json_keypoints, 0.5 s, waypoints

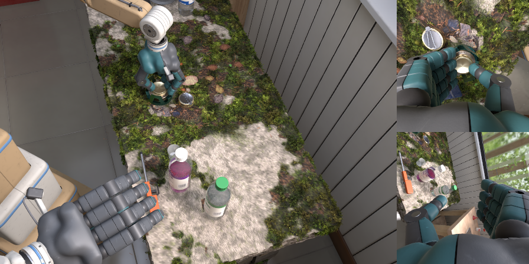R 579 -3 365, 32 88 -34, 47 16 87, 79, tips 0 -54 181, 43 51 184, 14 51 184, -14 51 184, -43 51 184. L 352 495 68, 0 0 -100, -62 -78 0, 28, tips 0 28 180, 43 -26 183, 14 -26 183, -14 -26 183, -43 -26 183. Camera 781 -204 1094, -19 49 -85, 89 45 7
{"right": {"points": [540.3, -109.1, 405.5, 555.7, -11.3, 321.5, 602.7, 4.8, 407.6], "thumb": [0.0, -54.2, 180.6], "index": [42.7, 51.0, 183.7], "middle": [14.2, 51.0, 183.7], "ring": [-14.2, 51.0, 183.7], "little": [-42.7, 51.0, 183.7]}, "left": {"points": [352.1, 494.6, 188.5, 337.2, 476.3, 68.4, 367.1, 513.9, 68.6], "thumb": [0.0, 28.1, 180.0], "index": [42.7, -25.8, 183.2], "middle": [14.2, -25.8, 183.2], "ring": [-14.2, -25.8, 183.2], "little": [-42.7, -25.8, 183.2]}}

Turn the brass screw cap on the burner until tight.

{"right": {"points": [541.1, -107.7, 405.3, 556.3, -10.0, 320.8, 603.8, 6.2, 407.7], "thumb": [0.0, -54.8, 180.6], "index": [42.7, 50.9, 183.7], "middle": [14.2, 51.8, 183.7], "ring": [-14.2, 51.2, 183.7], "little": [-42.7, 50.8, 183.7]}, "left": {"points": [351.3, 496.3, 191.1, 331.8, 481.8, 71.2, 370.3, 510.7, 71.1], "thumb": [0.0, 29.3, 180.5], "index": [42.7, -26.4, 183.2], "middle": [14.2, -26.4, 183.3], "ring": [-14.2, -26.4, 183.2], "little": [-42.7, -26.4, 183.2]}}
